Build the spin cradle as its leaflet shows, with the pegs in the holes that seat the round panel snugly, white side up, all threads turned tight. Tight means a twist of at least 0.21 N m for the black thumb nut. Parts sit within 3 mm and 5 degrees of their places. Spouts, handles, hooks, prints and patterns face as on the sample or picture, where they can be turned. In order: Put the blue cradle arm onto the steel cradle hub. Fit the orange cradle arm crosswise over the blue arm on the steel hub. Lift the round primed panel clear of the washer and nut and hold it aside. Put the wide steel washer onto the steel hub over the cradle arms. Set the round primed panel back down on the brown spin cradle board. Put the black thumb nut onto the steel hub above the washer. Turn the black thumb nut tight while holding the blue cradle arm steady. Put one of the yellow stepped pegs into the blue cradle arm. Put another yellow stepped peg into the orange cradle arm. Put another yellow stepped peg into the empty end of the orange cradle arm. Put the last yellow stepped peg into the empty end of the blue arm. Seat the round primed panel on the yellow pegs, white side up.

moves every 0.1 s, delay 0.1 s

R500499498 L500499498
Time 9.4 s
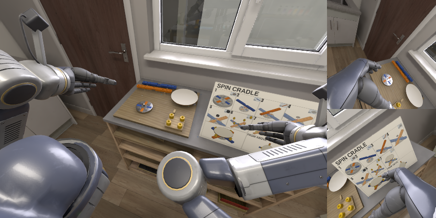C543 R581585319448561560585537537096t515488623i521606624m504606625r487607622l472604602e514573273 L454552341561552560577479439096t515512623i521394624m504394625r487393622l472396602e395579285 E529543

R501499498
R504497498501501500500
R508493498503502499500e506502503
R512488497505503498500e508505504
R517484496506505498500e512505506
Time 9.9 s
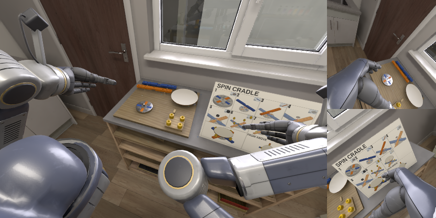C543 R582583319449560561586536536096t515488623i521606624m504606625r487607622l472604602e515573274 L454552341561552560577479439096t515512623i521394624m504394625r487393622l472396602e395579285 E529543

R521479494507506497500e515505508
R524474492509507495500e519507508
R526470490511507494500e523508509 L501499498
R527467487512507494500e527509510
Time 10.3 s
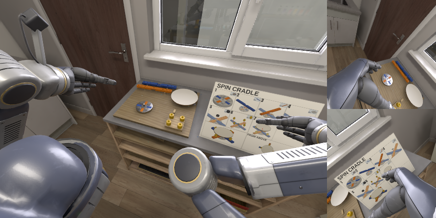C543 R591574318458556572591527532096t515488623i521606624m504606625r487607622l472604602e522576277 L454552341561552560577479439096t515512623i521394624m504394625r487393622l472396602e395579285 E529543

R527464484512508493500e530510510
R526460481512508491500e533511509
R523459479513507489500e537512507
R519458477513506487500e539514505
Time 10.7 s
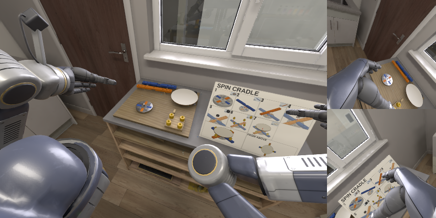C543 R605555311476544586597508523096t515488623i521606624m504606625r487607622l472604602e540581282 L454552341561552560577479439096t515512623i521394624m504394625r487393622l472396602e394579285 E529543

R514459475512505486500e543513502
R508461474510504485500e545513499
R502465475508503483500e547514495
R497470477506502482500e549515490
